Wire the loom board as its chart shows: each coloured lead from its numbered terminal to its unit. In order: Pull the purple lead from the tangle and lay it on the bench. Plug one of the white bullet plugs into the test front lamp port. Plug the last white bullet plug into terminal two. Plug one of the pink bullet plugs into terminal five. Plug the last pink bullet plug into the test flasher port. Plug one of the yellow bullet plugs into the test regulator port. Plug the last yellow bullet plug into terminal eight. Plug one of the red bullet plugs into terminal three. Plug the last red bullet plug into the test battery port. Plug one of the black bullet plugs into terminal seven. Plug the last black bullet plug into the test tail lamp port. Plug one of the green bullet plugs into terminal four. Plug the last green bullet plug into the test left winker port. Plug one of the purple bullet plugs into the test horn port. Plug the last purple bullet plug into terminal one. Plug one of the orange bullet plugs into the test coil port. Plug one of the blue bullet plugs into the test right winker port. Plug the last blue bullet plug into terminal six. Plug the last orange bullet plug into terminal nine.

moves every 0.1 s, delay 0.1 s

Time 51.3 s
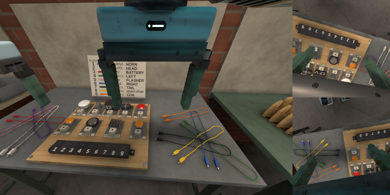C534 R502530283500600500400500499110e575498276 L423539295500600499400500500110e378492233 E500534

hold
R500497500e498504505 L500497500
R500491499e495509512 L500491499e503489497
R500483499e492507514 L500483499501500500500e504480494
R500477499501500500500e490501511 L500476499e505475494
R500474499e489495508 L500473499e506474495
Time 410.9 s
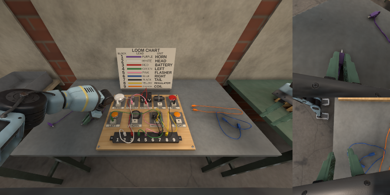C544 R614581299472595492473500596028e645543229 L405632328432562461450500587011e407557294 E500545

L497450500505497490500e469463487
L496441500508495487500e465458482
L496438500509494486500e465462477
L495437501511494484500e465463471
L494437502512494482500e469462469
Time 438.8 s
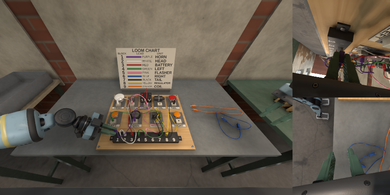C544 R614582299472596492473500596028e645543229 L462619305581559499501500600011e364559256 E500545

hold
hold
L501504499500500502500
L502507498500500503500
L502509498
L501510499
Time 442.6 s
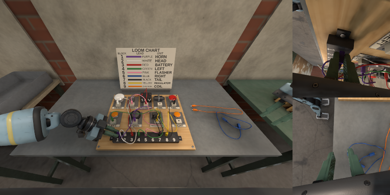C544 R614581299472596492473500596028e645543229 L464624304571571499501500600011e367556262 E500545

hold
hold
L500500500
R499501501 L499499500
R498505507500502502500 L494492500
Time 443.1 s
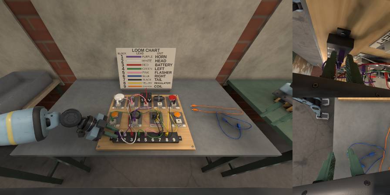C544 R614581299472596492473500596028e645543229 L464623304571571499501500600021e367556262 E500545

R495510515499504505500 L488482500
R491518527498505509500 L483472501500497501500
R487525538497507513500 L481464501500493503507e488481480
R485530546497509515500e489499538 L480460501499487508500e488476479
R484532550498511516500e486502542 L478461501498482511500e490476479
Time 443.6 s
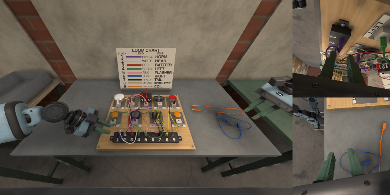C544 R609590312456589492482501598028e643542238 L456610305568573505494500600028e362551255 E500545

R484532552499511517500 L472470501497478512500
R483533553500511517500 L466480501496476513500
R484535551500511517500 L463487500494476513500
R485537547501510516500 L462489499493476512500
R489538538501508513500e468539534 L462490499492476511500
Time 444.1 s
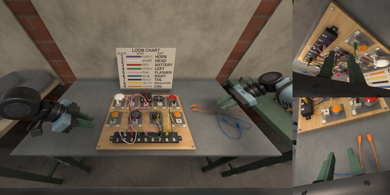C544 R601608339430571500501501600028e632549262 L439597305542588523454500589028e357542243 E500545

R491537529502507510500e468542528 L462490498491476511500
R494532518501505507500e471535519 L462490497490476510500
R497523510501503504500e477524514 L462490496489476510500
R499513504e488512507 L462491495488476509500
R500504501500501501500 L463490495487476507500
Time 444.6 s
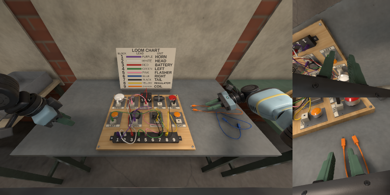C544 R597624351421560508510500599028e616567276 L418591304514597520420500559028e356541238 E500545

L463490495486476506500
R500500500500500500500 L463489495486476506500
L465489495486477504500
L466489494486477503500
L467490494485477501500
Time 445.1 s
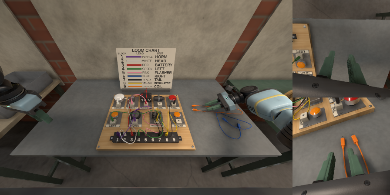C544 R597624351421560508511500599028e615568277 L399585301500600498402500519028e356539237 E500545

L469491494485476500500
L473494495486477500500
L477496496488480499500
L484498497491485499500
L491499498494490499500e501497501
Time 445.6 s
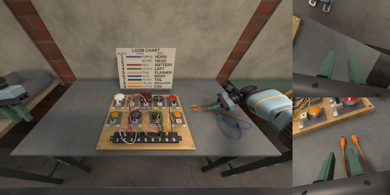C544 R597624351421560509511500599028e615568277 L384581298506597475402501478028e356539239 E500545

Re500500500 L496500499497495499500e501496501
L499500500499498500500
hold
hold
hold
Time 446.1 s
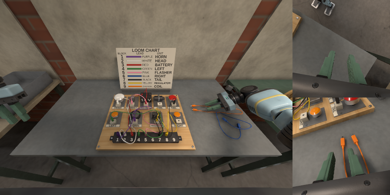C544 R597624351421560509511500599028e615568277 L382581298508596472404500471028e356538239 E500545

hold
R491503502500502500500
R481507504500505500500
R472510505500507499500
R469512506500508499500
R475515505500506500500
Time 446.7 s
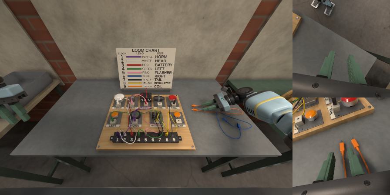C544 R590627352422561513517500599028e619569273 L382581298508596472404500471028e356538239 E500545

R486518503500503500500
R494514501
R499508500
R501503500
hold
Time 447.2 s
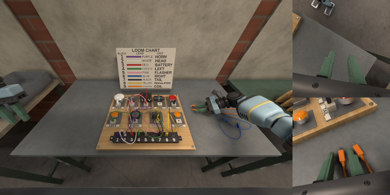C544 R583634354423561517522500597028e619573272 L382581298508596472404500471028e356538239 E500545

hold
R500500500500500500472
hold
hold
hold
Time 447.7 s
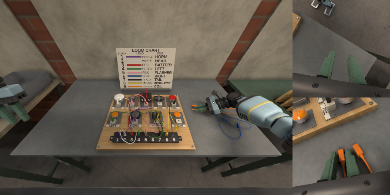C544 R583634354423561518522500597012e618573272 L382581298508596472404500471028e356538239 E500545

hold
hold
R500490499500499499500
R501478498500497497500e509482499
R504462497499494493500
R504450495498491491500
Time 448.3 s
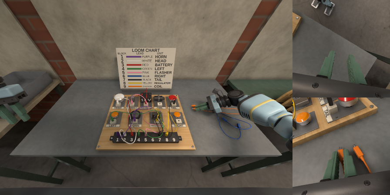C544 R583630353424563516520500598011e620570272 L382581298508596472404500471028e356538239 E500545

R505441495498489489500
R506438496499488488500
R508436498499487486500
R508437500500485484500e488460516
R509437503501483482500e480458521
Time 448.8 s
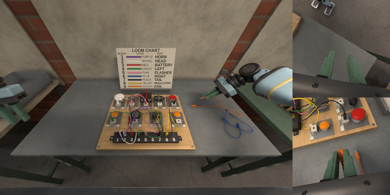C544 R586599351437578501501499600011e623552274 L382581298508596472404500471028e356538240 E500545

R510438506502481481500e472458522
R511440508503480480500
R511439509505479479500
R511439509507479479500
R511440508509480480500
